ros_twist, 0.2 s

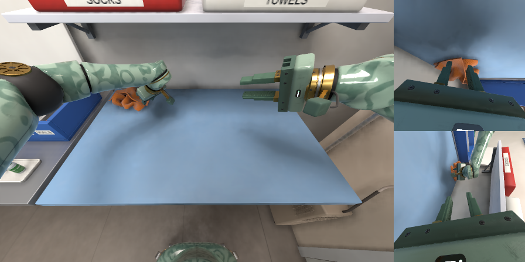R 505 -128 1043, 47 81 -34, 1 38 93, 34. L 713 228 852, 39 47 -79, -77 64 0, 35. Base. Head 0 50. Camera 207 0 1229, 64 0 -77, 0 -100 0

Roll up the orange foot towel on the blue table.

right_twist: {linear: {x: 0.000, y: 0.000, z: 0.000}, angular: {x: 0.00, y: 0.00, z: 0.00}}
right_gripper: {position: 0.034}
left_twist: {linear: {x: 0.026, y: 0.023, z: -0.038}, angular: {x: -0.04, y: 0.00, z: 0.00}}
left_gripper: {position: 0.032}
cmd_vel: {linear: {x: 0.000, y: 0.000}, angular: {z: 0.00}}
head: {pan: 0.00, tilt: 0.00}
